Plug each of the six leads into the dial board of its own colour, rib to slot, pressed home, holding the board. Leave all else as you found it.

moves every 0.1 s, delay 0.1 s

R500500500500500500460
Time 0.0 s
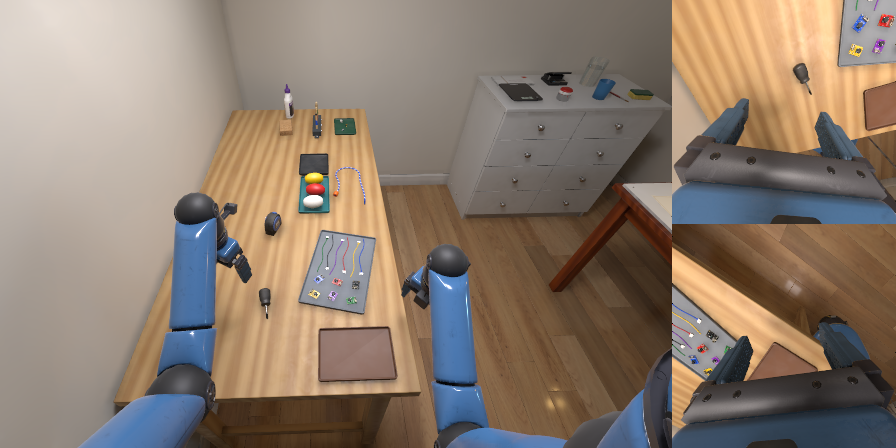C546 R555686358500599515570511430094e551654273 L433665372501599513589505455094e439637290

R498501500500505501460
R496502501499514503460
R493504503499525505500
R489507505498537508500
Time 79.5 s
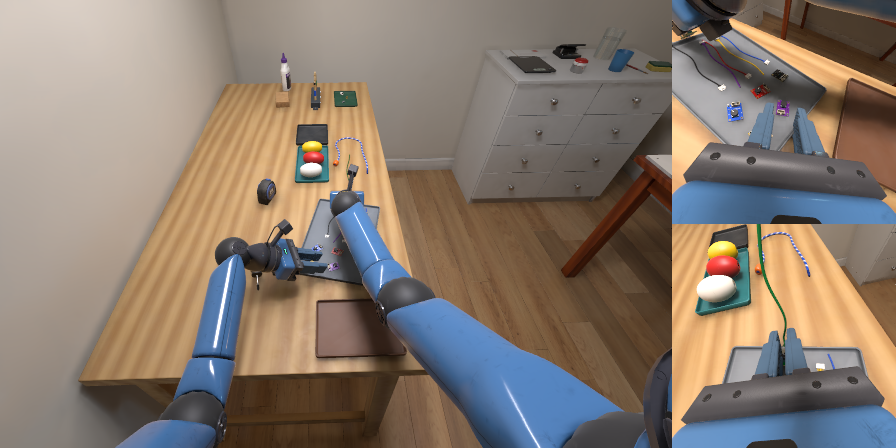C546 R509667446504556583600499496010e529621321 L491667379580552530535500406030e444643281

hold
hold
hold
hold
R500498500
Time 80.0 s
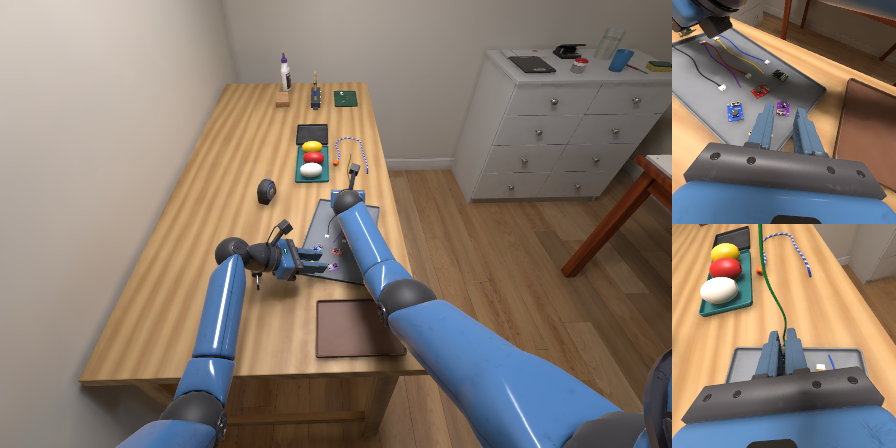C546 R509666446503556583600500497010e530622321 L491667379580552530535500406030e444643281

hold
hold
hold
R507500498
R516499496501499500500
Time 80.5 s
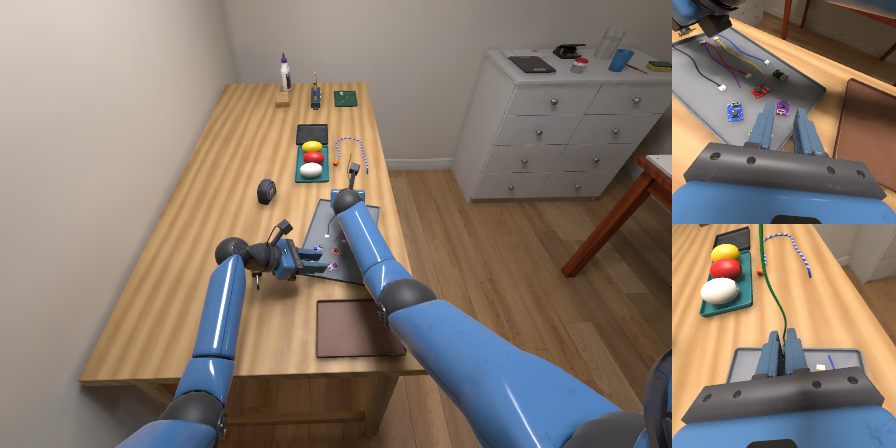C546 R509666446503556583600500497010e530622321 L491667379580552530535500406030e444643281

R527499494503498500500
R535499492505497500500
R536500491506497500500
R531502492506498500500
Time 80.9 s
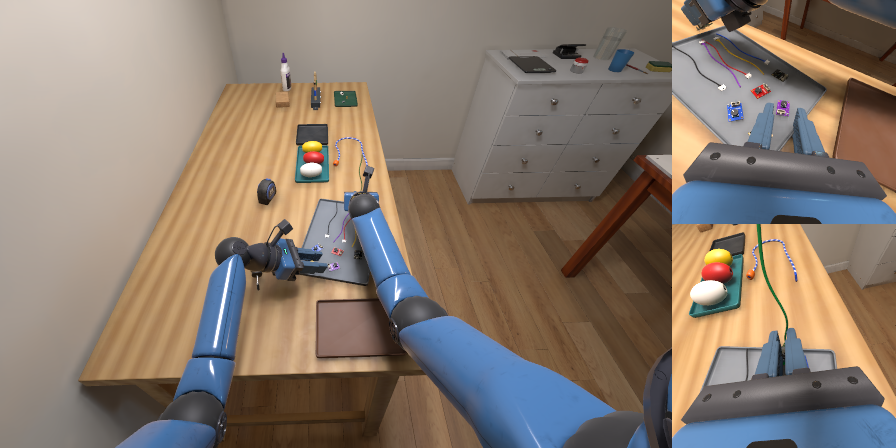C546 R520666443500552585600500499010e536630315 L491667379580552530535500406030e444643281

R521506495504499500500
R511509497502499500500
R504508499
R501504500
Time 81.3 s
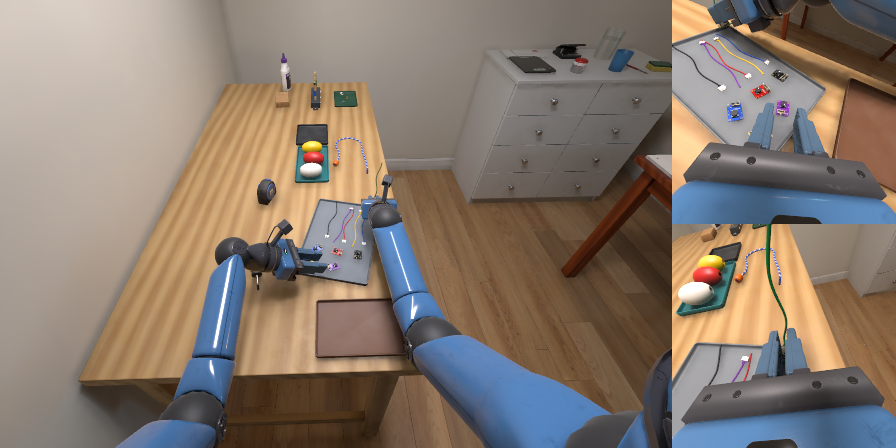C546 R530668441498547588600500502011e542636310 L491666379580552530535500406030e444643281

hold
hold
R499500500500500500513
hold
hold
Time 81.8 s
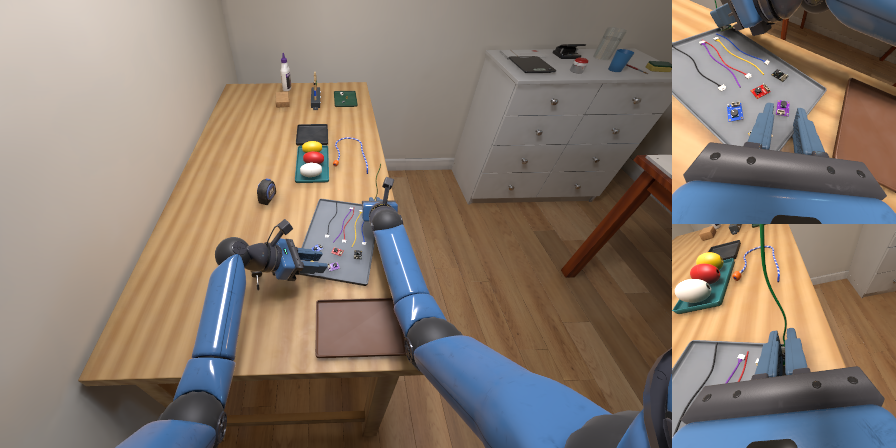C546 R530669441498547588600500502011e542636310 L491667379580552530535500406030e444643281

hold
R500499499
hold
hold
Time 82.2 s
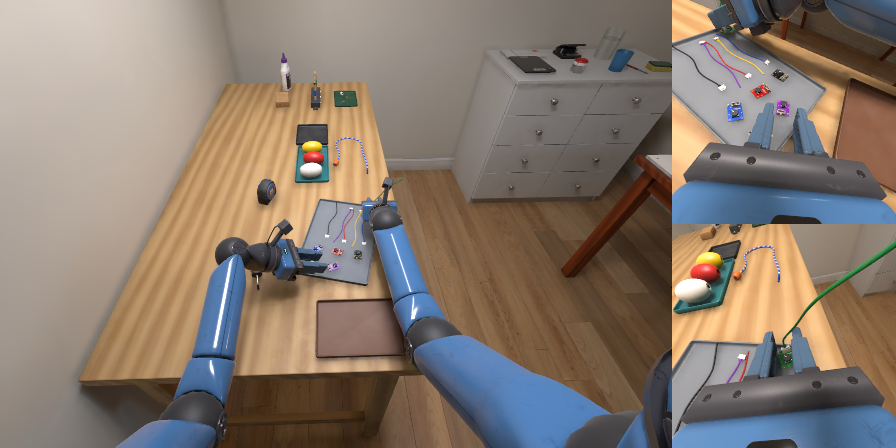C546 R530669441498547588600500502024e542636310 L491667379580552530535500406030e444643281

R500497498
R501494495
R501490486
R501487478
